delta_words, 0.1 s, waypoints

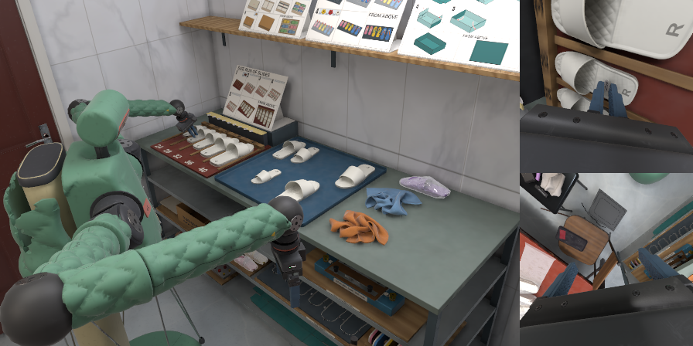R 10 768 797, 0 100 0, -23 0 97, 110. L -450 999 2279, 30 91 28, -67 41 -62, 10. Base. Camera 1043, -4 49 87, 100 8 0

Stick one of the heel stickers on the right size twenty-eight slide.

R right 0 tipaway 0 L left 4 down 6 near 4 tipnear 10 tipleft 11 B500500501
